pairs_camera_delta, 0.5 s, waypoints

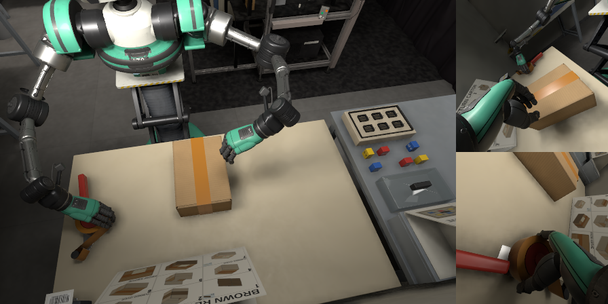R -470 226 883, -21 64 74, 97 7 21, 96, tips 15 -7 124, 21 112 120, 4 112 123, -13 109 121, -28 105 102. L 17 -2 805, -14 51 85, 96 -12 23, 12, tips 15 -33 124, 21 -61 125, 4 -61 126, -12 -61 122, -28 -63 109. Base. Camera 1711, 0 -51 -86

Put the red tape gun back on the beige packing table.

R: position x=-1 y=-8 z=+7 grip=-7 thumb thumb_x=-3 thumb_y=+31 thumb_z=+1 index index_x=-3 index_y=-12 index_z=+4 middle middle_x=+1 middle_y=-19 middle_z=+2 ring ring_x=+4 ring_y=-12 ring_z=+3 little little_x=-1 little_y=+1 little_z=-1 | L: position x=+0 y=+0 z=+0 grip=+1 thumb thumb_x=+0 thumb_y=+0 thumb_z=+0 index index_x=+0 index_y=+0 index_z=+0 middle middle_x=+0 middle_y=+0 middle_z=+0 ring ring_x=+0 ring_y=+0 ring_z=+0 little little_x=+0 little_y=-1 little_z=+0
